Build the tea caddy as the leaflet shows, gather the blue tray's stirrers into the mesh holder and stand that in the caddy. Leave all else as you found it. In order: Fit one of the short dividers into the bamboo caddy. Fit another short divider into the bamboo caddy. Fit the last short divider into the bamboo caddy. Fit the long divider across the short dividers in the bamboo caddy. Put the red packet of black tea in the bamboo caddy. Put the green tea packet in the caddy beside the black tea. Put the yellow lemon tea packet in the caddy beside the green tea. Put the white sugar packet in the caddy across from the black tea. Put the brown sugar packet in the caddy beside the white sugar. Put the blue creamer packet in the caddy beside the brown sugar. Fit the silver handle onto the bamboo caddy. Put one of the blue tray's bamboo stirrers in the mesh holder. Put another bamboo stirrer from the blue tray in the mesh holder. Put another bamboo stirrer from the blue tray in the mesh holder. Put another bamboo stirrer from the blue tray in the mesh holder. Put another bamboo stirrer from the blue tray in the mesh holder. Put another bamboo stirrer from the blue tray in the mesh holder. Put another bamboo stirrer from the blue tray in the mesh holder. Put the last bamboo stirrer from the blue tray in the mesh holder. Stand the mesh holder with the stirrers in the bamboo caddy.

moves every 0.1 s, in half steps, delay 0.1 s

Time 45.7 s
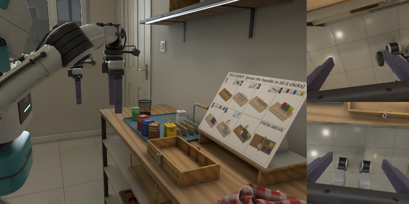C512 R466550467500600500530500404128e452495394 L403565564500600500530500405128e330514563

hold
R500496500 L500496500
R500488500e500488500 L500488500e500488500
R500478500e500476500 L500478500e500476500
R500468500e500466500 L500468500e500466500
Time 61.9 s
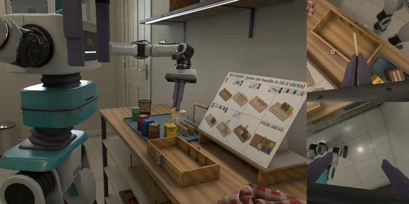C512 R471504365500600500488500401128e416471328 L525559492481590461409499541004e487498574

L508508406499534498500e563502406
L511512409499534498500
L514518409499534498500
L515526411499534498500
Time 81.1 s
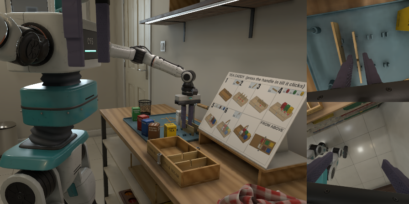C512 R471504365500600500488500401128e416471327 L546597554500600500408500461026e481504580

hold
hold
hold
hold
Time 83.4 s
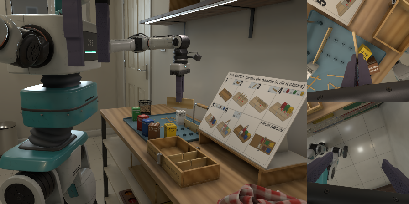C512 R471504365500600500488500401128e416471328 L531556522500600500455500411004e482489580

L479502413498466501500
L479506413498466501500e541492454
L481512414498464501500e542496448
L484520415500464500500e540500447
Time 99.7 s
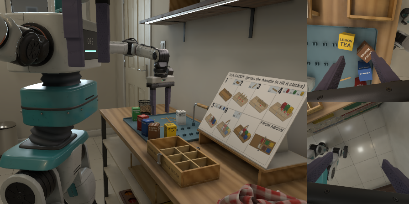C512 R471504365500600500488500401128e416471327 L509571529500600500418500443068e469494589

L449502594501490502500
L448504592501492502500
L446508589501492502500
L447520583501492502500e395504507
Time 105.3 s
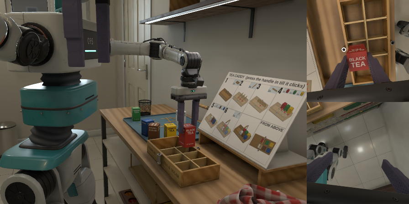C512 R471504365500600500488500401128e416471327 L534574470499600501407500462046e506496538

L500502500499500498500
hold
L498502501
L500512500
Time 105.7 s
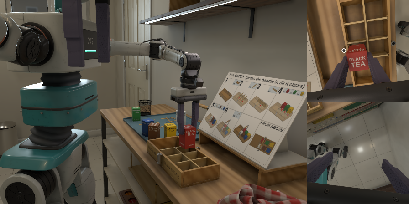C512 R471504365500600500488500401128e416471327 L534575470500600500407500462046e506497539

L500526500
L500536500
L501540502
L500542500
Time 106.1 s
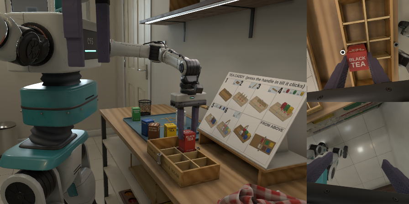C512 R471504365500600500488500401128e416471327 L534582470500600500407500462046e506501538

L500540500
L500530500
L500518500
L500510500e500498500
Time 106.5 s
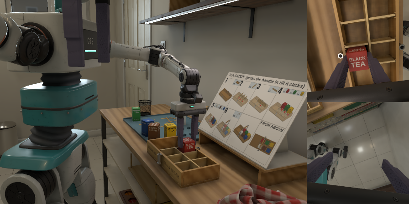C512 R471504365500600500488500401128e416471327 L534589470500600500407500462046e506504537

hold
hold
hold
L500500500500500500509
hold
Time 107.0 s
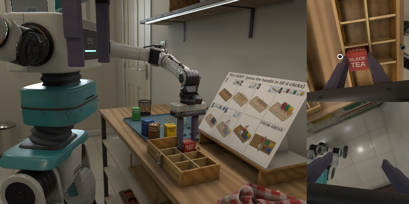C512 R471504365500600500488500401128e416471327 L534589470500600500407500462046e506504537

hold
hold
hold
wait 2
L500482500
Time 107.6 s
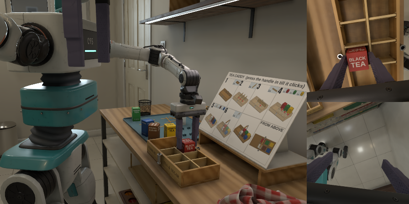C512 R471504365500600500488500401128e416471327 L534589470500600500407500462055e506504537

L500464500500500500513
L499448506500496500500
L494440516500492500500
L480448547500484500500
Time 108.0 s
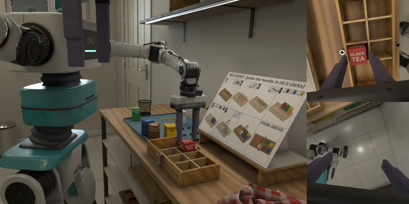C512 R471504365500600500488500401128e416471327 L534581471500600500408500460065e506501539

Re500500500 L469460576500476500500e475472579
L463474589500474500500e466478587
L461484593501474502500e459486590
L461490593501474502500
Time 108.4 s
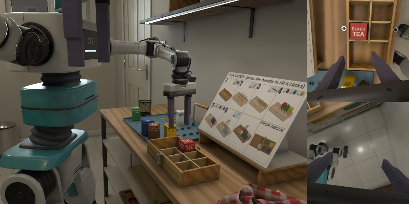C512 R471504365500600500488500401128e416471327 L527573487501600500417501445068e501495554

L460492596501474502500
L460494596501474502500
L462496595501474502500
L461498593501472502500
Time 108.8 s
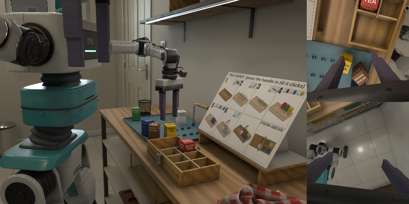C512 R471504365500600500488500401128e416471327 L518571508501600500429500429068e488494574

L459498594499474503500
L460500596501474502500
L460500596501474502500
L461500593501474502500
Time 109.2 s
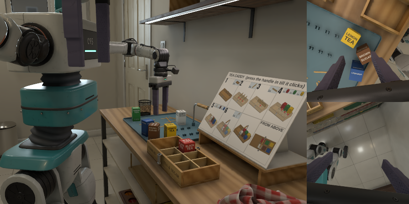C512 R471504365500600500488500401128e416471327 L508570532500600499448500415068e463495592

L461500593500474500500
L460500596500474500500
L460502596501474502500
L462502595503474501500
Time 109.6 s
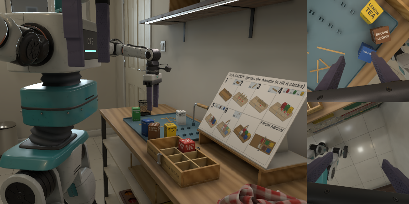C512 R471504365500600500488500401128e416471327 L500570551500600499464499407068e444495598

Re500500500 L462502595503474501500e408508503
L462502595501474502500
L461504593500474500500
L459504594501472502500
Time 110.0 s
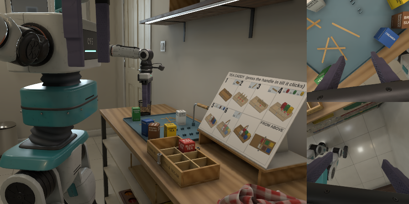C512 R471504365500600500488500401128e416471327 L492571572500600499483499401068e424496598

L460506596501472502500e439502488
L462508595502474499500e445504486
L462512592502474499500e455506487
L462520587501474502500
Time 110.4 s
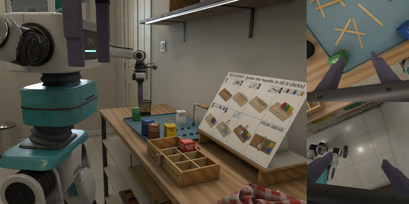C512 R471504365500600500488500401128e416471327 L483572593501600499504499400068e409496596

L468526579501478502500
L479530555503482501500
L488530529502488499500
L495518511502494499500
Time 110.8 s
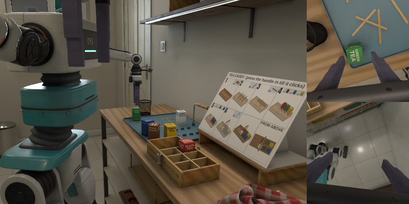C512 R471504365500600500488500401128e416471327 L476578608500600499520499402068e404496594

hold
hold
hold
L499514503
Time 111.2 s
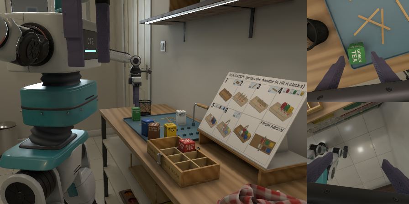C512 R471504365500600500488500401128e416471327 L476580608500600500522500402068e404496594

L498530504500502500500
L497536502e506510501
L498534501
L500530500500500500500
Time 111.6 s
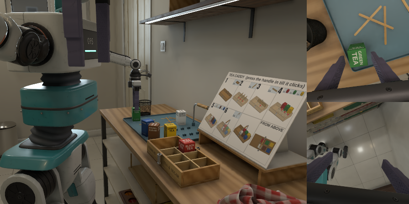C512 R471504365500600500488500401128e416471327 L476586609500600500521500402068e405497594

L500524500
L500512500
hold
L500500500
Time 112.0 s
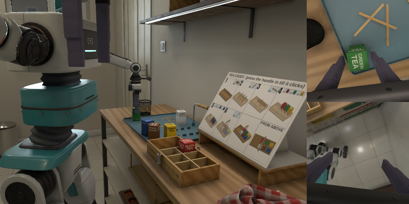C512 R471504365500600500488500401128e416471327 L476590609500600500521500402068e406497595

L500500500500500500476
hold
hold
hold
hold
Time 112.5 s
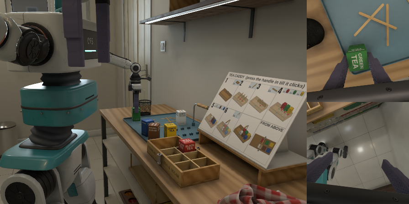C512 R471504365500600500488500401128e416471327 L475590609500600500521500402046e406497595

hold
L500482500
L500464500
L499446496
L504434488500504500500
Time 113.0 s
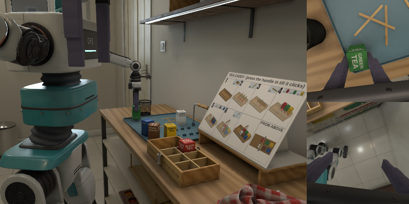C512 R471504365500600500488500401128e416471327 L476586609500600500521500402046e405497594

L516434458500512500500e497498499
L529444428498520501500e512506504
L535458412498524501500
L538468405500526500500
